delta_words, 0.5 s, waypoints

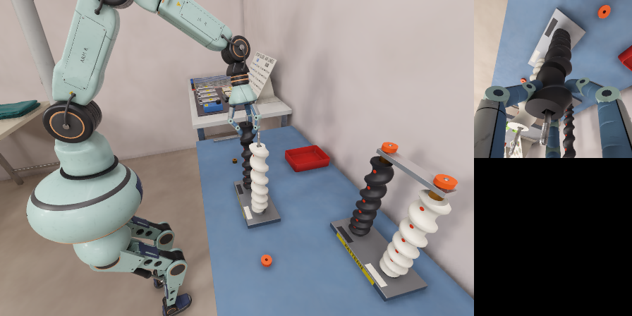R 14 337 672, 10 96 -28, 96 -2 27, 37, tips 0 -25 146, 23 14 146, -25 15 146. Base. Camera 619, -4 56 83, 100 7 0

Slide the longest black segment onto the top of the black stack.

R down 11 tipaway 0 close 15t500503498i493498498m508496496 B500500500
